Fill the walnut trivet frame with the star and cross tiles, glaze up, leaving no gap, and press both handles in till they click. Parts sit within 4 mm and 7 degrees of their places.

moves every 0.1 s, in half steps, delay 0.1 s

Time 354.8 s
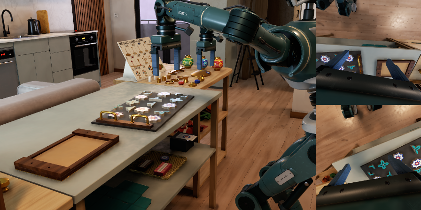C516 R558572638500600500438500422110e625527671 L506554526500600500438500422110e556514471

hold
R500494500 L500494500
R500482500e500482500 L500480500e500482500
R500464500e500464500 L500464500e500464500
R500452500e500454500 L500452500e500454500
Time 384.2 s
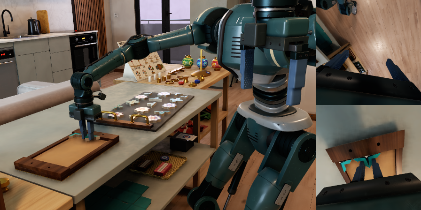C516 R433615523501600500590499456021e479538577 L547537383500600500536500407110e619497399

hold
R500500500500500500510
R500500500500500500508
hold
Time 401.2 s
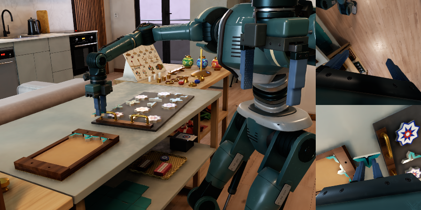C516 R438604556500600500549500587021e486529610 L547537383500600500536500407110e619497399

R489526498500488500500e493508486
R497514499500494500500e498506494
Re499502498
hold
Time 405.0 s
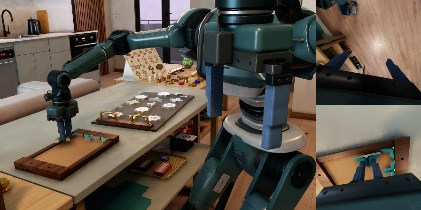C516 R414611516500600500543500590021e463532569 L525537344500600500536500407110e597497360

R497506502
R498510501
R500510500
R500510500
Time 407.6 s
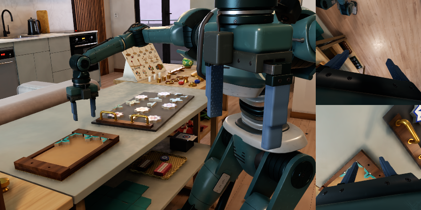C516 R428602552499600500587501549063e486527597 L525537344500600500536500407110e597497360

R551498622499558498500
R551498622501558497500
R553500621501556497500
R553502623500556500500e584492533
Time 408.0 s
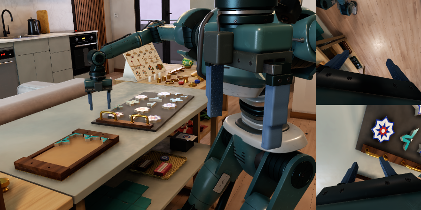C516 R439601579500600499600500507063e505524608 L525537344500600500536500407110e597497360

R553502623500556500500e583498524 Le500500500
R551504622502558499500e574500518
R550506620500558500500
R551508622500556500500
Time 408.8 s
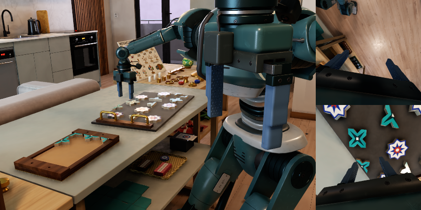C516 R460605630500600499572500431063e529523614 L525537344500600500536500407110e597497360

R528520568502534499500e498506501
R519522547502526499500e494506499 Le499500498
R511524524502514499500
R504522509
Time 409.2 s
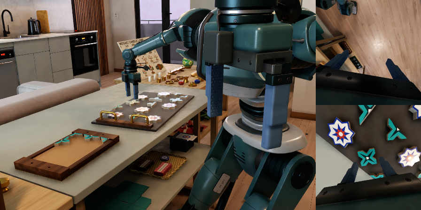C516 R465609641500600500557500418063e528525614 L525537344500600500536500407110e597497360

R501514502
hold
hold
hold
hold
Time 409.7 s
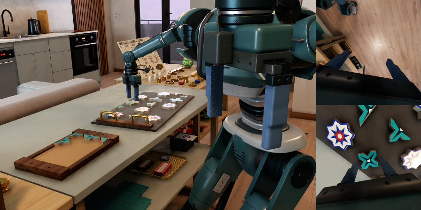C516 R465611642500600500557500418063e527525613 L525537344500600500536500407110e597498359

R499508498
R498518497
R498522497
R500522500
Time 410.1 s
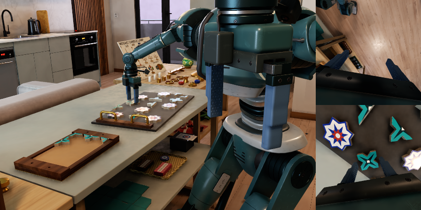C516 R464614641500600500557500418063e526525613 L525537344500600500536500407110e597498360

hold
R500504500
hold
R500500500500502500481
R500500500
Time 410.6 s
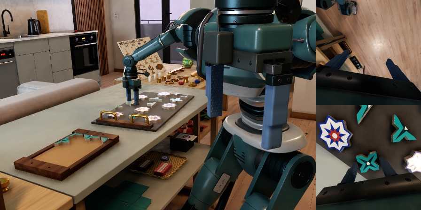C516 R465616641500600500557500418063e525526613 L525537344500600500536500407110e597498359

hold
hold
hold
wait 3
R500486500
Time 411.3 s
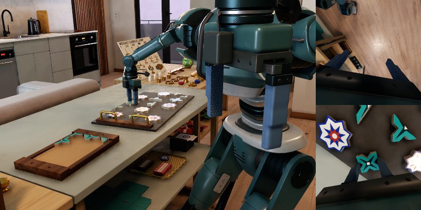C516 R465616641500600500556500417050e525526613 L525537344500600500536500407110e597498359

R498470497
R495462482
R489464462498502501500
R480466434498504501500
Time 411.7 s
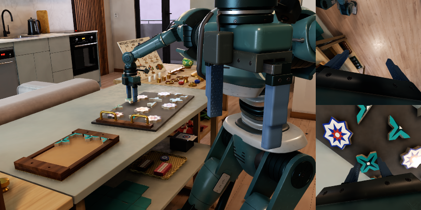C516 R464610638500600500556500417050e528524614 L525537344500600500536500407110e597498359

R472470411500506500500
R466474393500506500500
R465480384500506500500e483500499
R462482381500506500500e473506499
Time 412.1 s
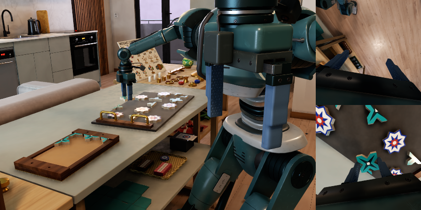C516 R458604618500600500553500415050e528522614 L525537344500600500536500407110e597498360

R462484381499508498500e462506496
R464486380497508499500e452506496
R464490380498508501500
R461490379500506500500
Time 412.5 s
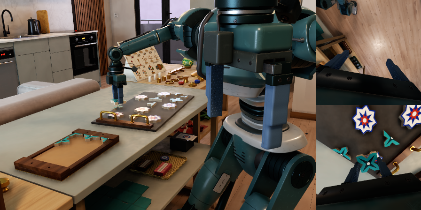C516 R450600592500600500548500412050e518524612 L525537344500600500536500407110e597498359

R463492378500506500500
R462494381498508501500
R465498382498508501500
R464500380500506500500
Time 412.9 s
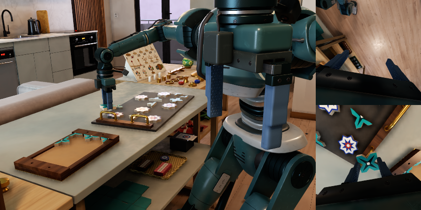C516 R443599566500600500543500410050e500525606 L525537344500600500536500407110e597497360

R463500378500506500500
R462504381500508500500e410506440
R463508383498508501500e414504432
R465510384498506501500e418504422
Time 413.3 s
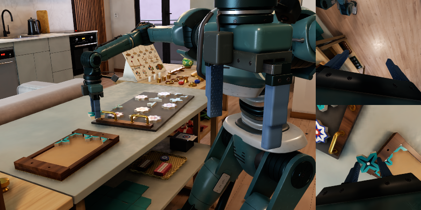C516 R435600540500600501538501408050e480526593 L525537344500600500536500407110e597497359

R466514391498506501500
R471520404
R476524420500504500500
R481528443500504500500
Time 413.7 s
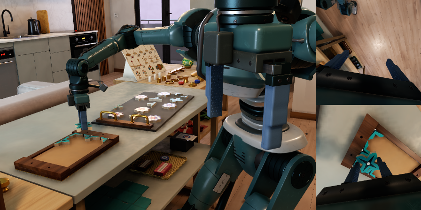C516 R429603517500600500535500406050e467529576 L525537344500600500536500407110e597498360

R489532464
R495530484
R499524496
hold
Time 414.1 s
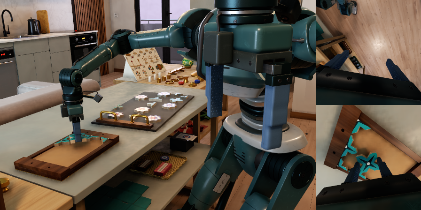C516 R426610510500600500533500406050e465532571 L525537344500600500536500407110e597498360

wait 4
R500500500
hold
hold
R500502500500502500500
R498506501
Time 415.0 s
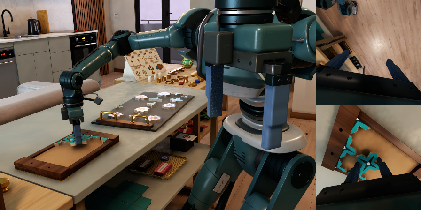C516 R426611511500600500533500406050e465532571 L525537344500600500536500407110e597498360

R498508501499500498500
R500508500499500498500
R500510500
R500510500
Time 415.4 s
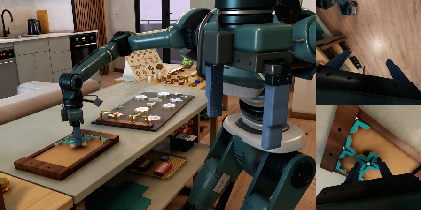C516 R426613511501600500532499405050e465533571 L525537344500600500536500407110e597498360

R501508502
R501508502
R500506500
R500504500
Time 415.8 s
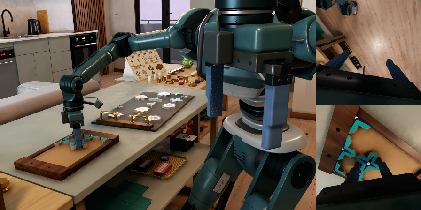C516 R426615511501600500532499405050e465534571 L525537344500600500536500407110e597498360

R500502500
hold
hold
R500500500500500500510
R500500500500500500508
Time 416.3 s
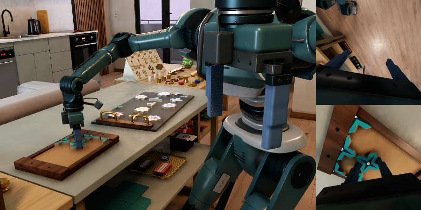C516 R426615511501600500532499405050e465534570 L525537344500600500536500407110e597498360

hold
hold
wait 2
R500484500
R502468503500502500476
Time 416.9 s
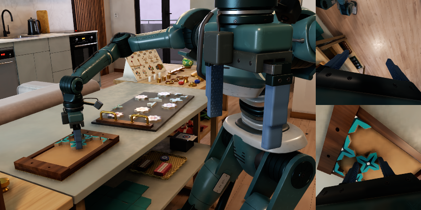C516 R426615511501600500532499405058e465534571 L525537344500600500536500407110e597498360

R512460521500504500500
R522460545500508500500
R537464574500512500500
R549470597500514500500e566476589
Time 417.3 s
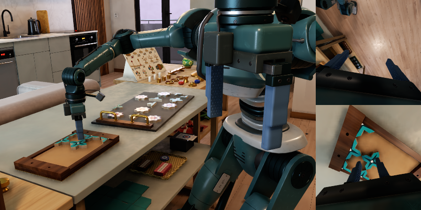C516 R430606518501600500528499404033e471530581 L525537344500600500536500407110e597498360

R557478611500516500500e580474593
R560486616502518499500
R563492617502518499500
R562494620500516500500
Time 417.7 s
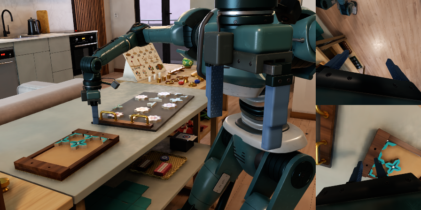C516 R442602542500600500516500401034e490526601 L525537344500600500536500407110e597498360

R562498620499516498500
R561500618501518497500
R561500618502518499500
R561500618502516499500
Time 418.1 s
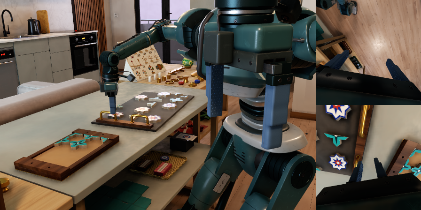C516 R455601568500600500503500400034e516523612 L525537344500600500536500407110e597498360

R561500618500516500500e611492516
R559502619500518500500
R561506618500518500500
R562508620502516499500
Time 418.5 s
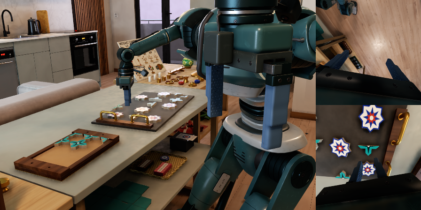C516 R468601594500600499490499400034e538521614 L525537344500600500536500407110e597497359

R561510618502516499500e564494491
R558512613502516499500e554500491
R552514600500514500500e541506492
R543516584500512500500
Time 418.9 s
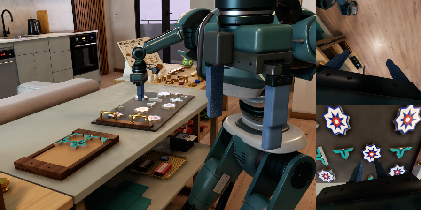C516 R480604619500600500479500402034e550520612 L525537344500600500536500407110e597498360

R534522566503510501500
R524526547503508501500
R512524526
R503522508500502500500
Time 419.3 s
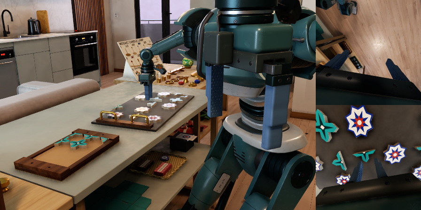C516 R487609632500600500472500404034e552521612 L525537344500600500536500407110e597497359

R500514500
hold
hold
hold
hold
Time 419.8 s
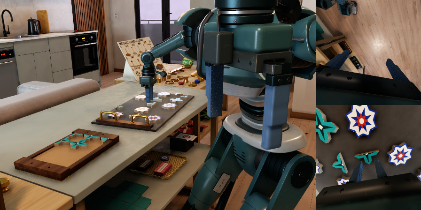C516 R487611632500600500472500404034e551522612 L525537344500600500536500407110e597497359

R500508500
R503516501499500498500
R500522500
R500522500
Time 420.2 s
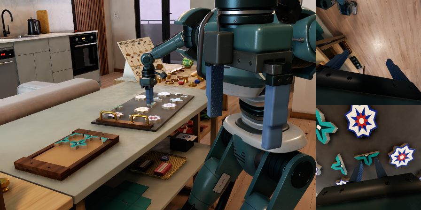C516 R487614632500600499472500404034e550523612 L525537344500600500536500407110e597497359

R500514500
hold
hold
R500500500500500500482
hold
